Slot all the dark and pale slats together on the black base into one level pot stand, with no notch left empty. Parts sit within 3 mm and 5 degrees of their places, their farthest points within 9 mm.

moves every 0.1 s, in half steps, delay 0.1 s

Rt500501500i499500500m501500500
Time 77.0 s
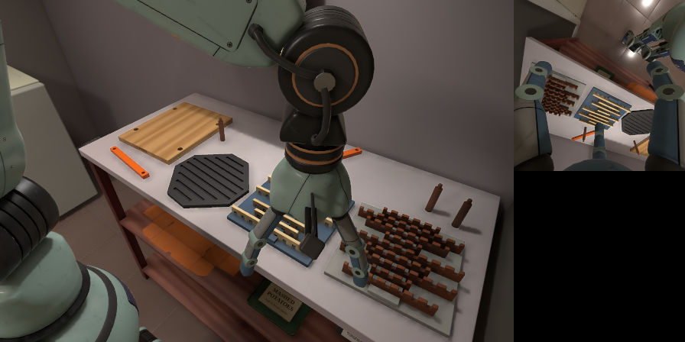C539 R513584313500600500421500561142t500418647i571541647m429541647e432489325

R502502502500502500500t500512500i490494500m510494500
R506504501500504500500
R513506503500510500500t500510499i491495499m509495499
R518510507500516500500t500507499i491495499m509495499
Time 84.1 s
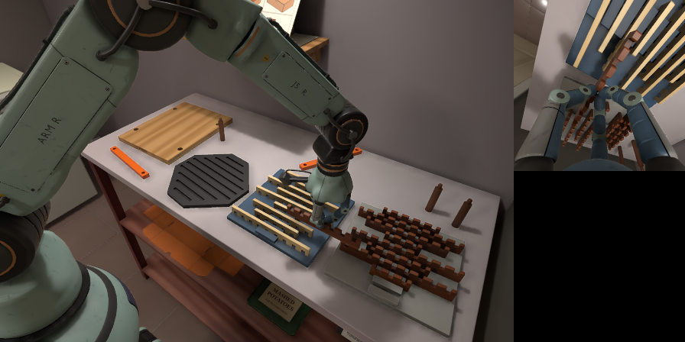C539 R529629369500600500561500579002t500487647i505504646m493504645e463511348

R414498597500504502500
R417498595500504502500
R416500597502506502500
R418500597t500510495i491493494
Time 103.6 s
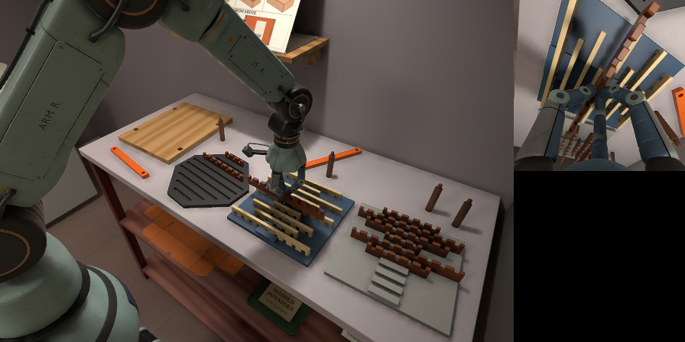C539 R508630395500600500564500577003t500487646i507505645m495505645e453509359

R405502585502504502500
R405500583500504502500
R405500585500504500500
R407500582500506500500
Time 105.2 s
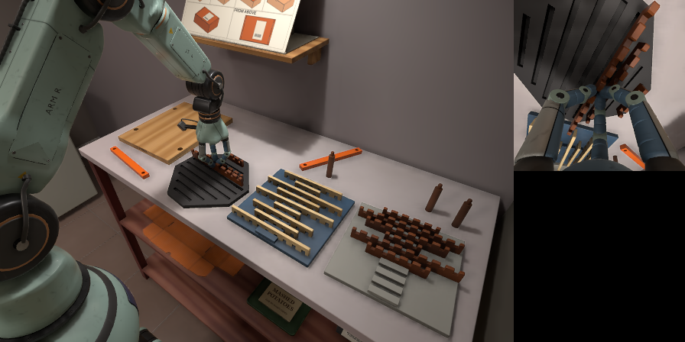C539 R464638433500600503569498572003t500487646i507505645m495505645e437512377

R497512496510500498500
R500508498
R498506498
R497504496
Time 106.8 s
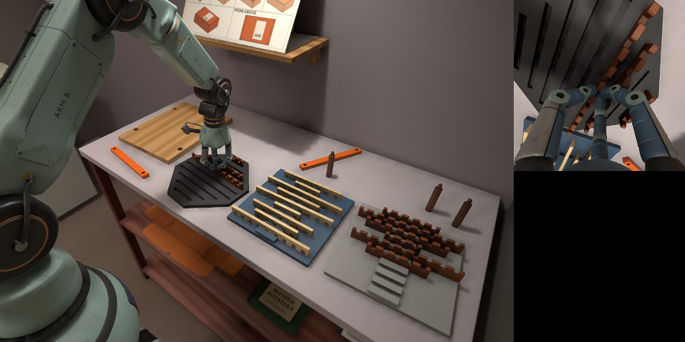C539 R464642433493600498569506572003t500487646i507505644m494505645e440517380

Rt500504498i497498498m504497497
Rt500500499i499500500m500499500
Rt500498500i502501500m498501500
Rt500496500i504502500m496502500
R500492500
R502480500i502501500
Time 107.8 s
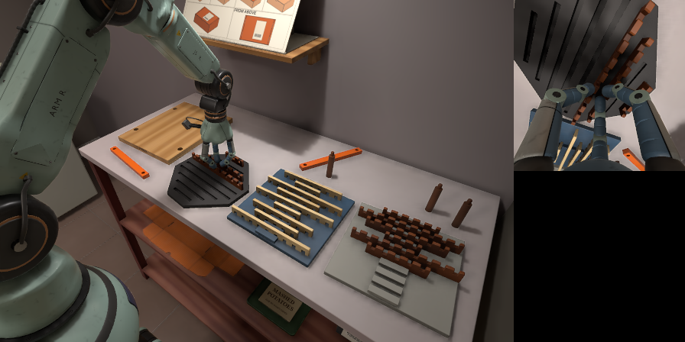C539 R468635430493600498569506572014t500484646i511508645m488508646e440513375

R582496434500496498500t500499500m498500500
R591498428500496498500
R597496425502496498500m499500500
R595496425502496498500
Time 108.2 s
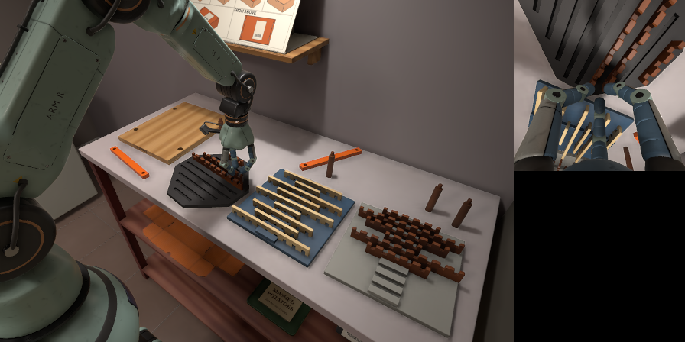C539 R487634415494600498567505574017t500483646i514508647m486508646e448512368

R596498423500496498500
R597498425500494498500
R598498423
R596498423499496496500
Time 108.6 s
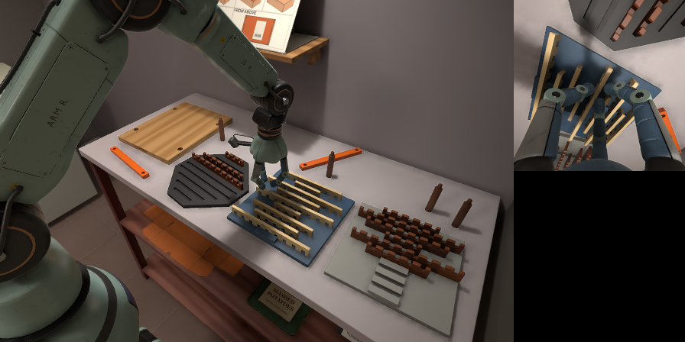C539 R508633399495600499564504577018t500483646i514508647m486508646e458514360

R597498425501496496500
R595498425502496498500
R597498425500494498500
R596498423500494498500
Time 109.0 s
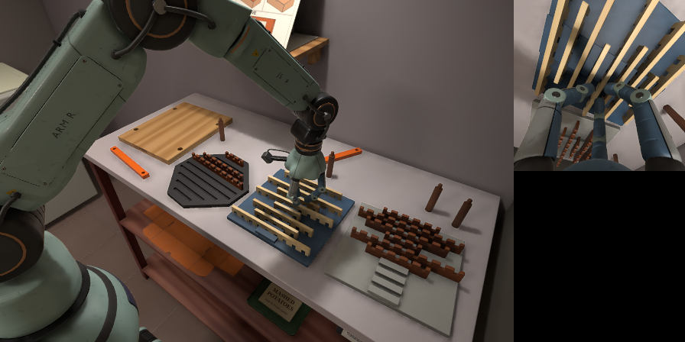C539 R529633382496600500561502579018t500483646i514508647m486508646e468519353

R597498425499496496500
R595498425501496496500
R595498425
R597498425500496498500
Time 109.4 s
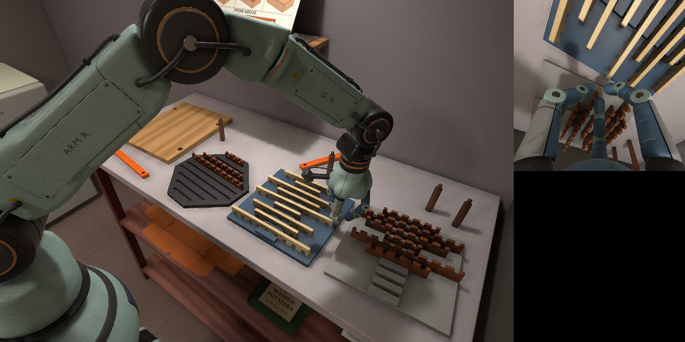C539 R550632366498600501558501581018t500483646i514508647m486508646e479528345

R593502428500496498500
R581510436502496498500
R562514453
R539512472499498496500
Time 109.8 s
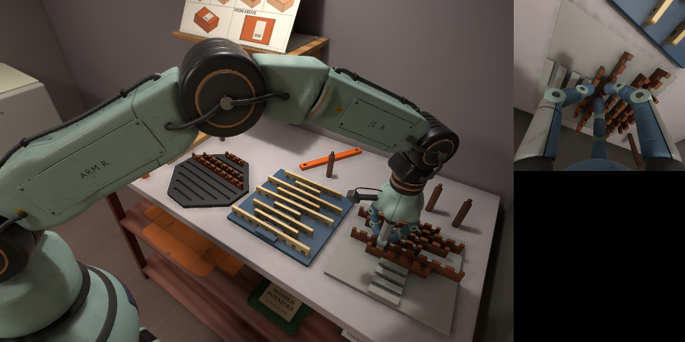C539 R569634351498600502556500583018t500483646i514508647m486508646e489544337

R521508483
hold
R502500500
hold
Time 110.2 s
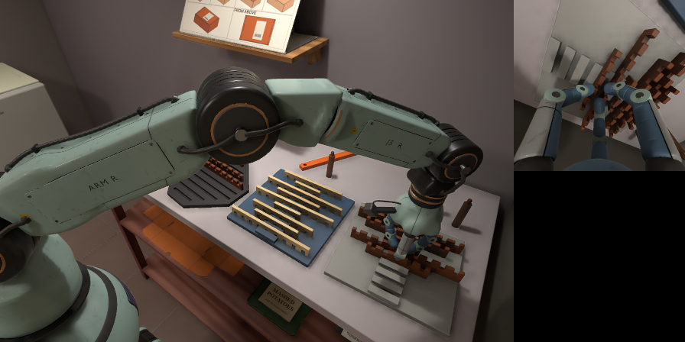C539 R573635348500600501555499583018t500483646i514508647m486508646e491546336

hold
R500508502
R500518502
R500524500
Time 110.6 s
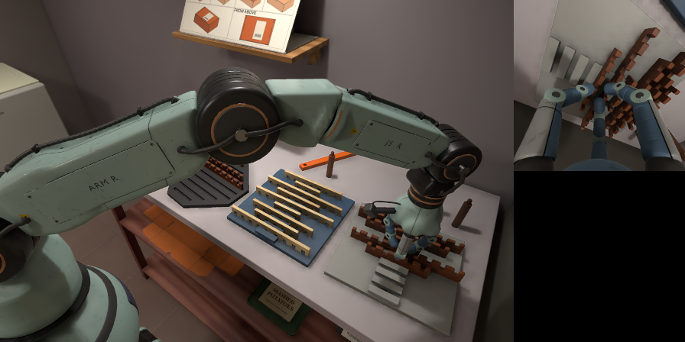C539 R573637348500600501556499583018t500483646i514508647m486508646e491547336

R500522500t500504500i496497500m503498500
R500514500
R500508500t500504500i495497500m504498500
Rt500500501i495497499m504498500
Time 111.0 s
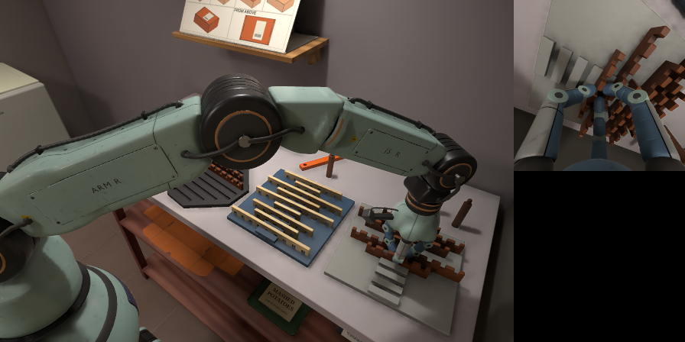C539 R573640348500600501556499583011t500486646i511506647m488507646e491549336

Rt500499500i495497499m504498500
Ri495497500m504497500
Ri495497500m504497500
Rm504497500
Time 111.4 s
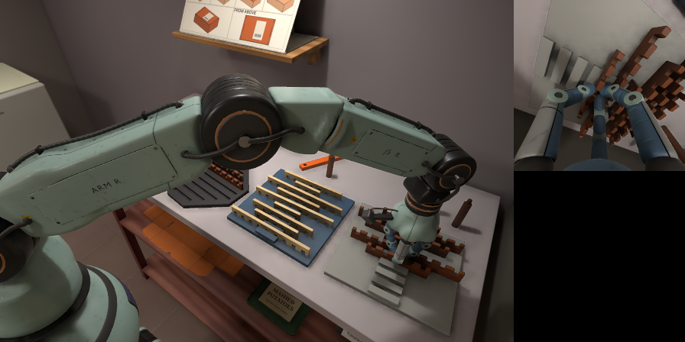C539 R573640348500600501556499583006t500484647i507505647m492505647e491549336

Rt500503499i497498498m502499499
Rt500507497i493495495m507496495
Rt500510496i488493492m511494493
R500498500t500511495i487492491m512493492
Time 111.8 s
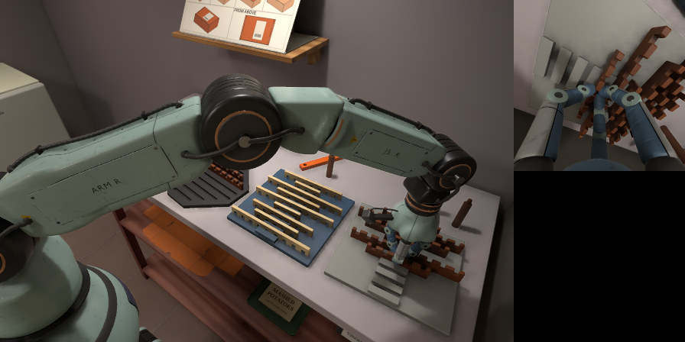C539 R573640348500600501556499583003t500485647i506504647m493504646e491549336

R498486500m512493492
R496472503
R486458513
R471452528500502502500
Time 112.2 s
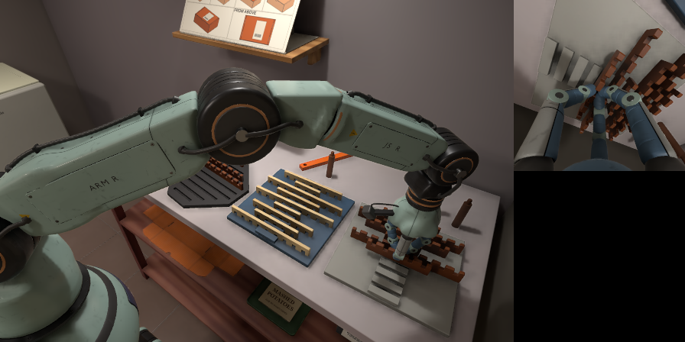C539 R572636348500600501556499583002t500486646i505503647m494503646e491547336

R449464549
R432484565500504500500
R420496578500504500500
R411500584500504500500
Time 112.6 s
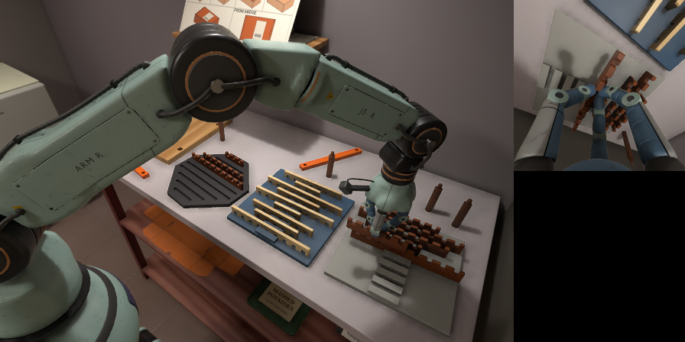C539 R558630363500600501558499582002t500486646i505503647m494503646e481530344

R408500586500504502500
R406500589500506502500
R409502586
R409502586500504502500
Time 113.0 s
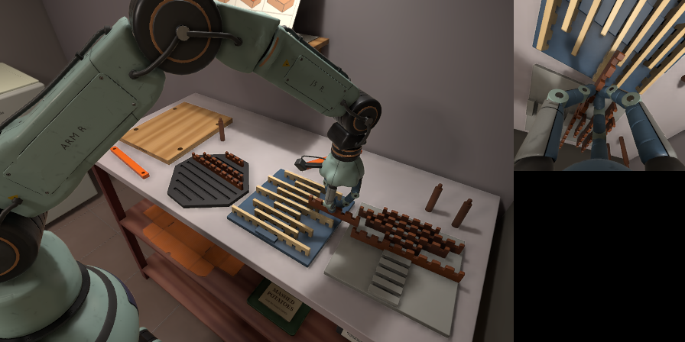C539 R538630382500600501561499580002t500486646i505503647m494503646e470521353

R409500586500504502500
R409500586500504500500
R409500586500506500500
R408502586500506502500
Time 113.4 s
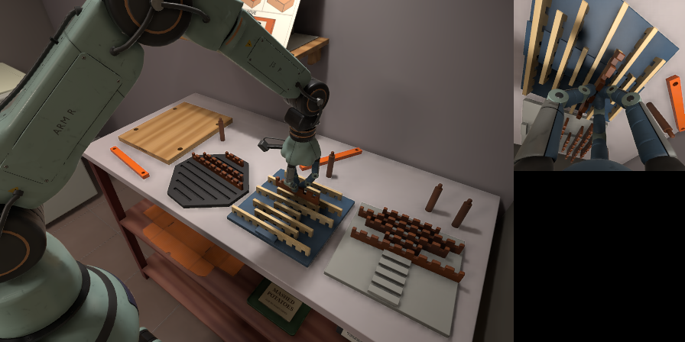C539 R520630398500600501563500578002t500486646i505503647m494503646e462516359

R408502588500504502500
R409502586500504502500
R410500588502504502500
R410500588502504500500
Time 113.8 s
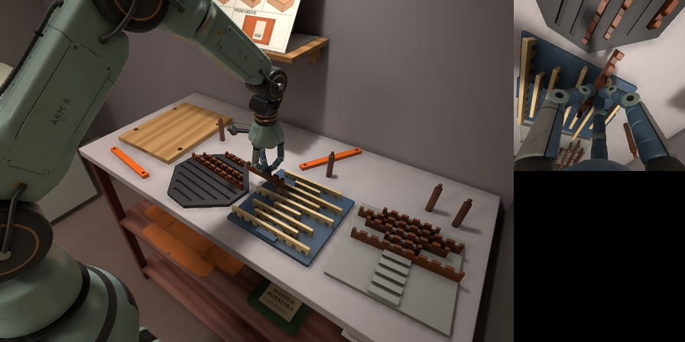C539 R497631420500600501566500575000t500489645i505501646m494501645e450514369

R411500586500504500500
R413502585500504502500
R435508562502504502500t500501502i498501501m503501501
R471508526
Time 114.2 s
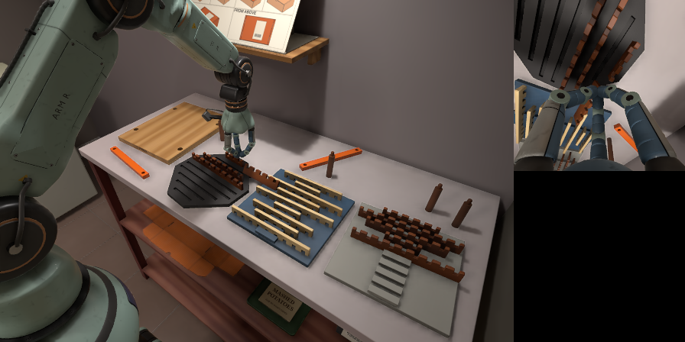C539 R480631436500600501568500573000t500489646i505502646m493502646e442516377

Rt500503501
Rt500505500
Rt500495500i507505499m493505499
R507502496496500503500t500492499i509505498m492505499
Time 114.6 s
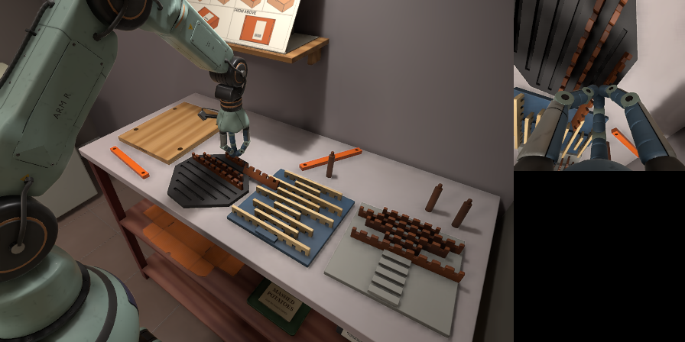C539 R479632437499600501569500573002t500490647i507504648m492504647e442516377

R520504490493498506500
R539508480490498512500i505503500
R554512473487496517500
R559512469485496517500
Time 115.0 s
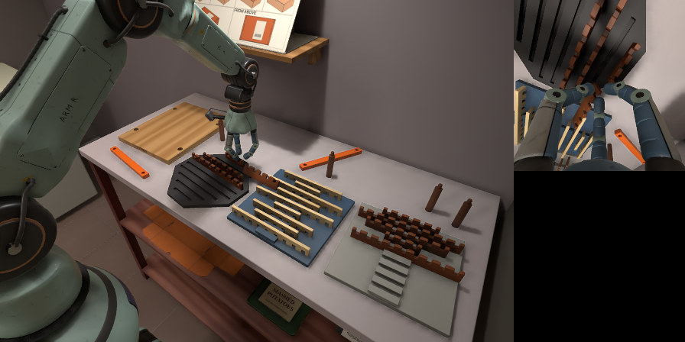C539 R487633433491599494567510574018t500483646i515508646m486508647e449522379

R552510473485496515500
R537508480488498511500
R522506487493498506500
hold
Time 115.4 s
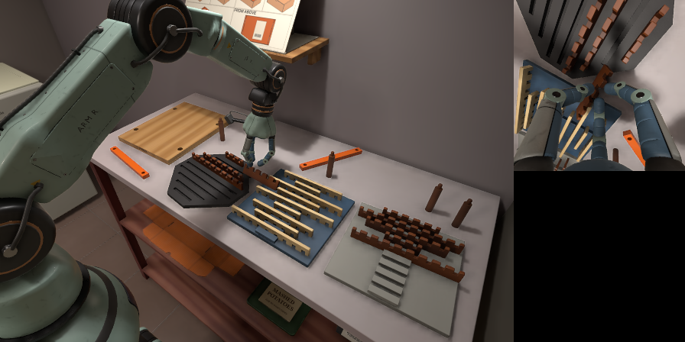C539 R495635428483597485564522574018t500483646i515509646m485508647e456530380

hold
hold
hold
R503512504500502498500
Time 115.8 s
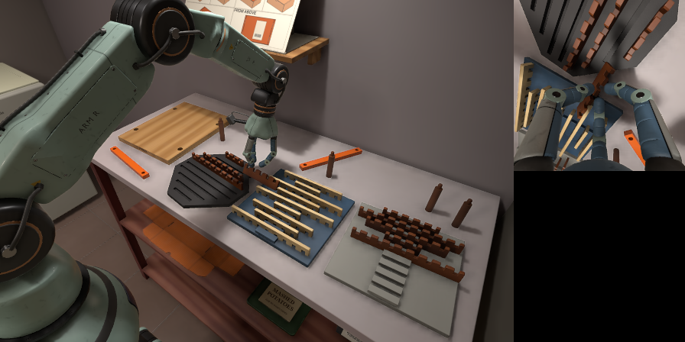C539 R495635428483597485564523574018t500483646i515509646m485508647e456530380

R505522505499502496500
R503524504
R498518500500500498500
R497514496
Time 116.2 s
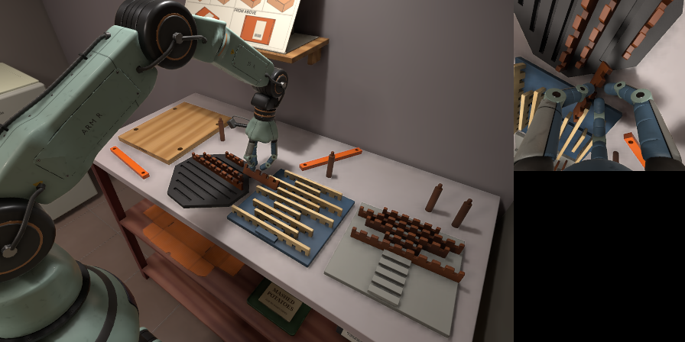C539 R496639428484598485565522573018t500483646i515509646m485508647e457532381

R497510496t500505500i496498500m505498500
R500506498
R500504500t500505500i496498500m505497500
Rt500499500i495497500m505497500
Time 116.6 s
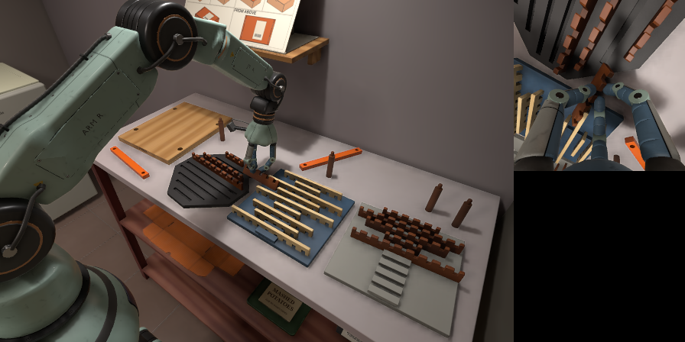C539 R495641428485598485565522573011t500486647i512508647m489507647e457533382

Rt500499500m500499500
Ri495496499
Ri495496499
Ri495496499m499500499
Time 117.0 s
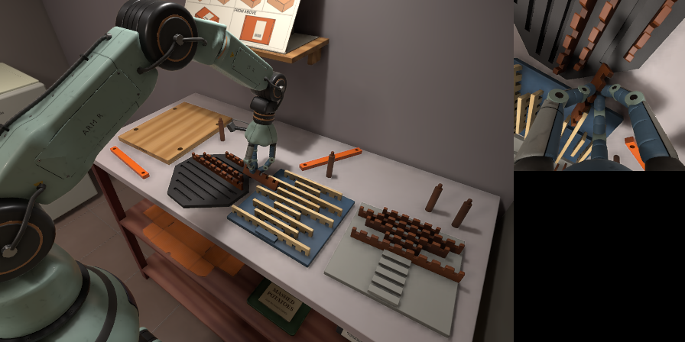C539 R495641428485598485565522573008t500485647i508505647m490506647e457533382

Rt500504498i496497497m506496497
Rt500508496i492494494m511494494
Rt500511495i489492492m513492493
R500500500
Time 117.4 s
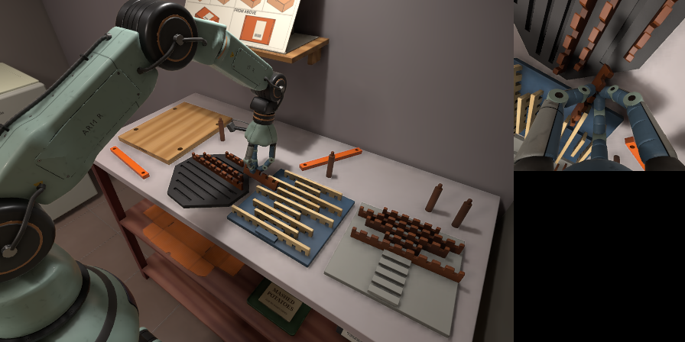C539 R495641428485598485565522573003t500486646i506504646m493504645e457533382

R497494496504502497500i490493493
R493488493507502494500
R485480487510502490500
R479476488512502487500
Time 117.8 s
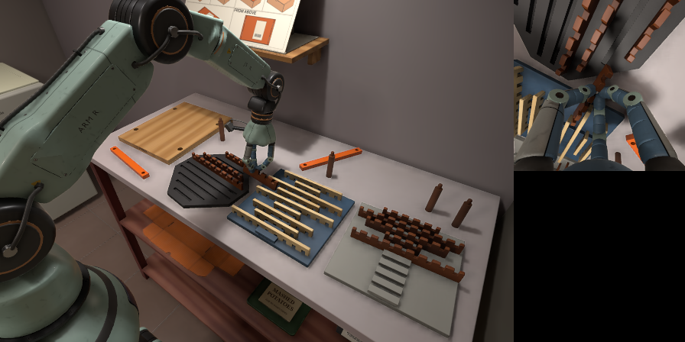C539 R494639427489599489567515573002t500486646i506504646m494504645e454527379

R470482504512502489500
R460492525509502492500
R443500549505502495500
R428502568505502495500
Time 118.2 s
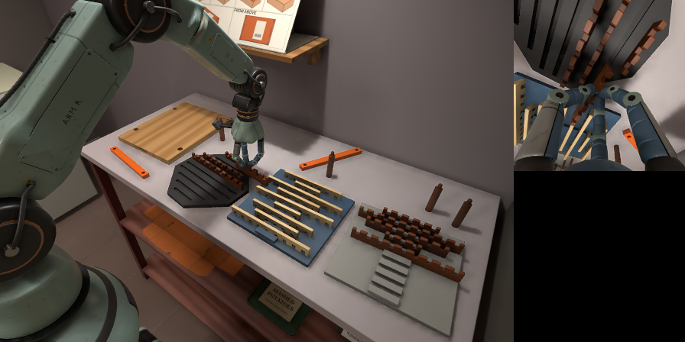C539 R485636432495600496568506573002t500486646i506504646m494504645e447520378

R425504571507502494500
R433504563505502495500
R450502545504500497500
R469500529504500499500
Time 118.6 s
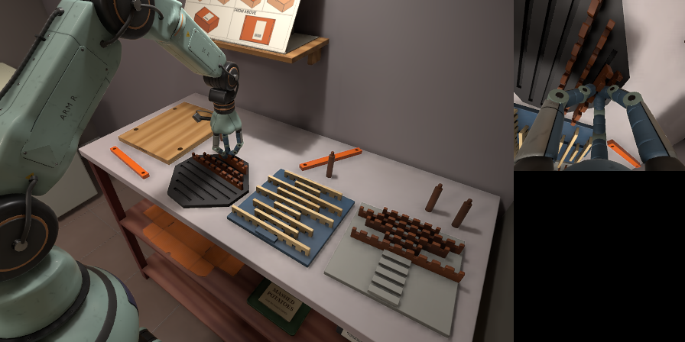C539 R471637445499600499569501572002t500486646i506504646m494504645e440521384

R486500513
hold
hold
hold
R498502498509498492500
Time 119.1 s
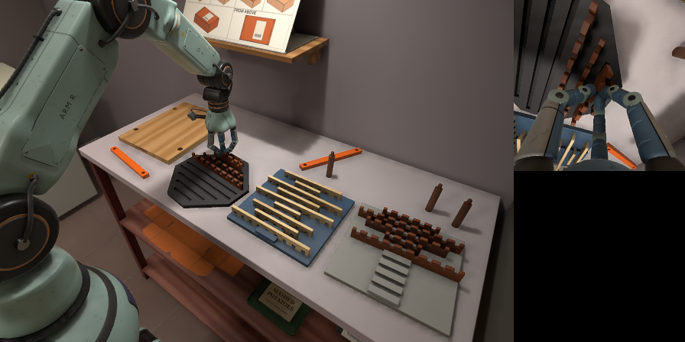C539 R469637447499600501570500572002t500486646i506504646m494504645e439521384

R495506497515498483500
R493508495518498480500
R493508495519496482500
R495508497512496489500
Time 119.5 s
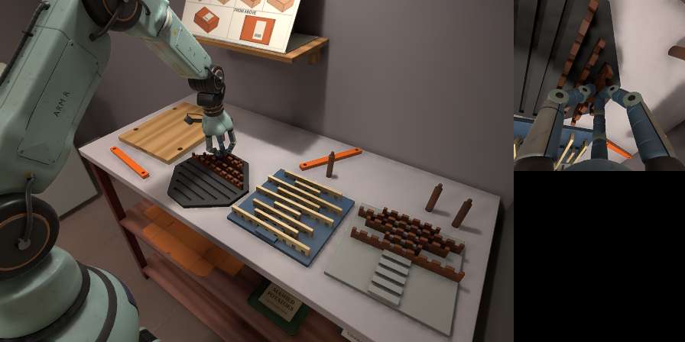C539 R468639446511599512567484572002t500486646i505504646m494504645e435516381

R498506500
R500506498
R497506496
R499504496498500500500
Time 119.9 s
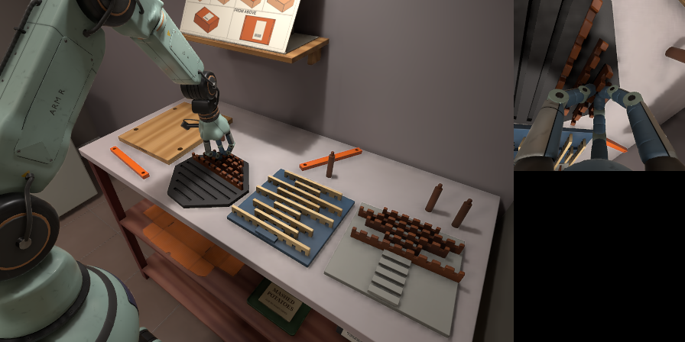C539 R468640446513598515566480572002t500486646i505504646m494504645e435515381

R504504499496500503500
R507506503493502506500
R505506505489502506500
R503506505487500507500
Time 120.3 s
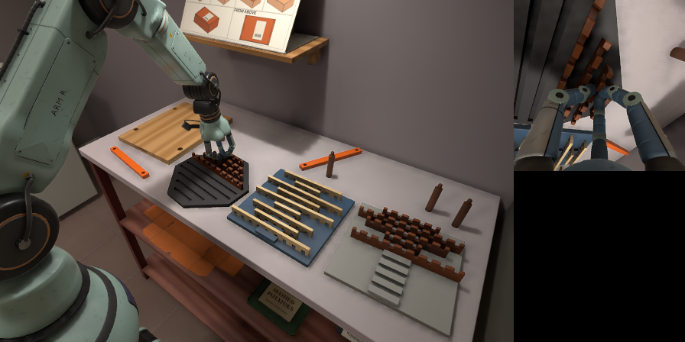C539 R469641446511599511567484572002t500486646i505504646m494504645e436518383

R503506505489498506500
R501504504
R500502500498500500500
R500500500
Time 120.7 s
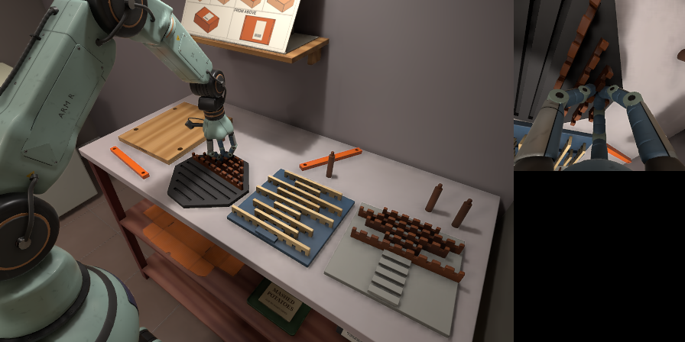C539 R469642447507600505567491574002t500486646i505504646m494504645e437520385

hold
Rt500508497i492495495m508496496
Rt500503499i497498499m503499499
R500498500t500499500i501500500m499500500
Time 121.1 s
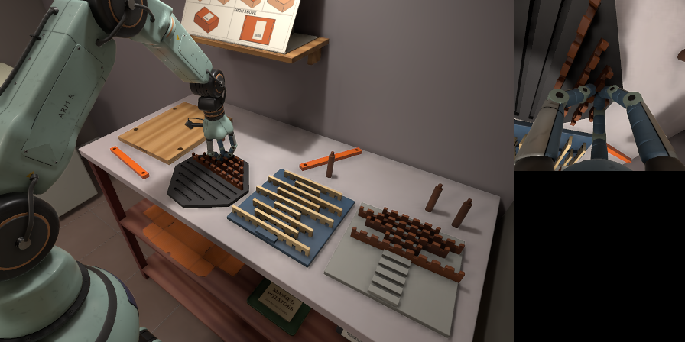C539 R469642447508600505567491574003t500486647i506504646m494504645e437521385

Rt500497500i503501500m497501500
R500498500t500496499i504502499m496502499
R502486500
R505474497i503502500m497502500
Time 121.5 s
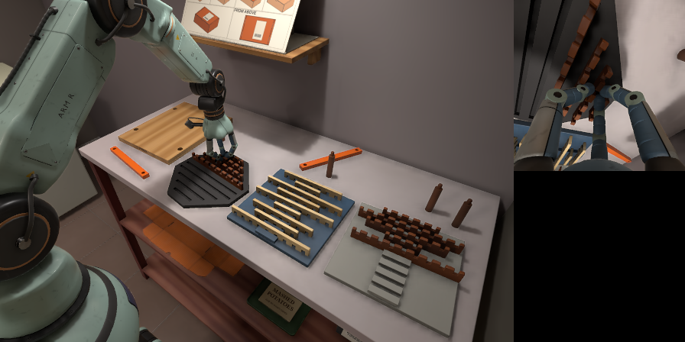C539 R469642447508600505567491574009t500483647i508505646m491505645e437520385

R519466484t500501500i505502501m496502501
R536466468m496502501
R559478447500498502500m497502501
R578490431500496502500i502501500
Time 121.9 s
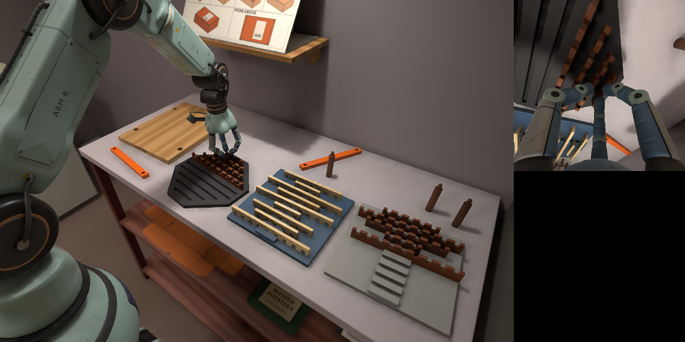C539 R475635442508600506567491574016t500482646i513508646m487508646e439515378

R588498423500496500500
R591498418500496500500
R595496417502496500500
R597498417502496498500
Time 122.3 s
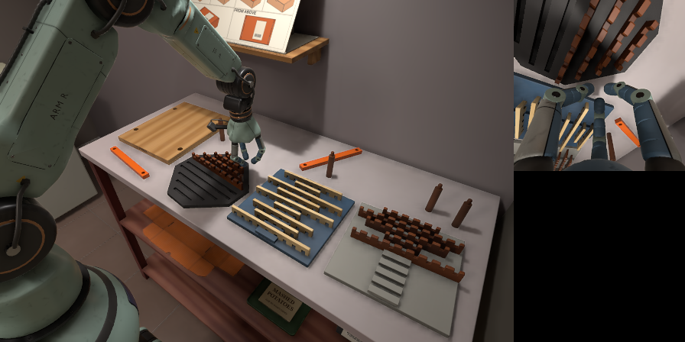C539 R492634427506600506565491576018t500483646i515508646m486508646e446514372

R597498415500496498500
R593498418500496500500
R595498417500496500500
R597498415500496498500
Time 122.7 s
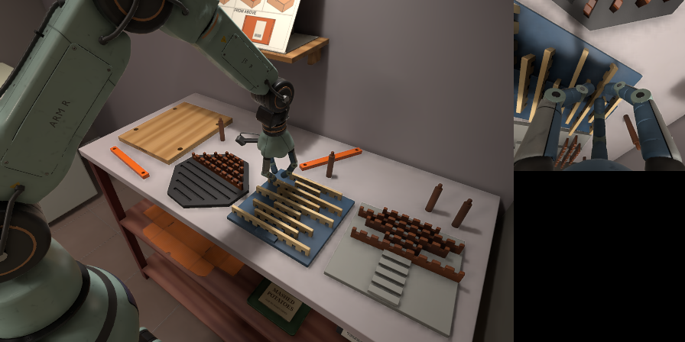C539 R515633407506599508562490578018t500483646i515508646m486508646e458515361

R599498414500496498500
R595498417500496500500
R595498417502496500500
R597498415502496498500
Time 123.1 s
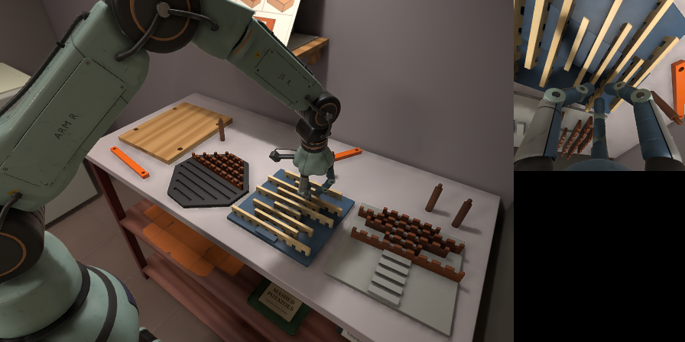C539 R537633388506599509559489580018t500483646i515508646m486508646e469520353

R597498417500496498500
R595498417500496498500
R595498417502496500500
R596498419502496500500
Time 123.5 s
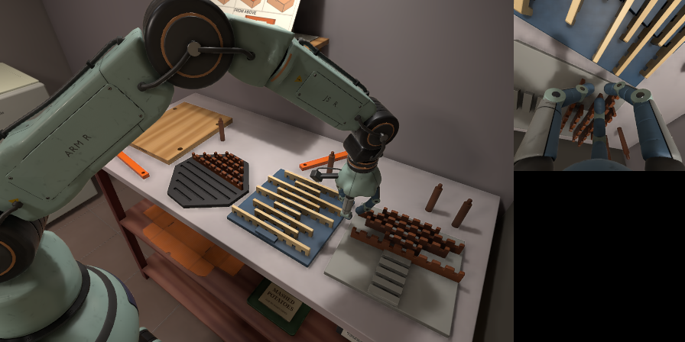C539 R558632370506599510557488582018t500483646i515508646m486508646e481530343

R589506425
R575512436500498498500
R552512455500498498500
R533510471500498498500
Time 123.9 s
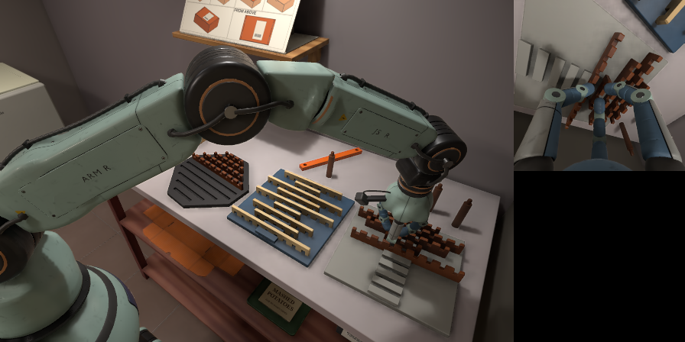C539 R575633354506599511555488583018t500483646i515508646m486508646e490545336

R514506489
hold
hold
R500508500
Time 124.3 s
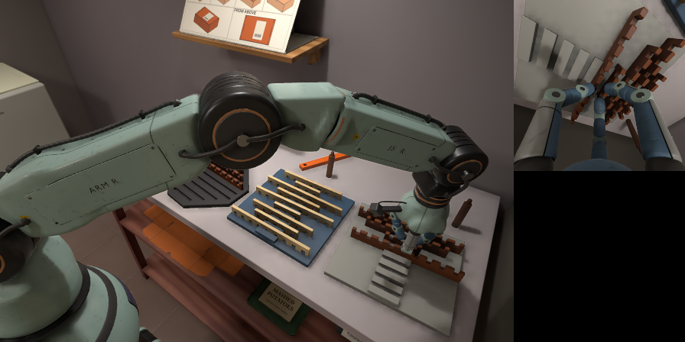C539 R578635352506599511554487583018t500483646i515508646m486508646e491547335

R502518500
R500524500
R500522502t500504500i496498500m503498500
R500514502
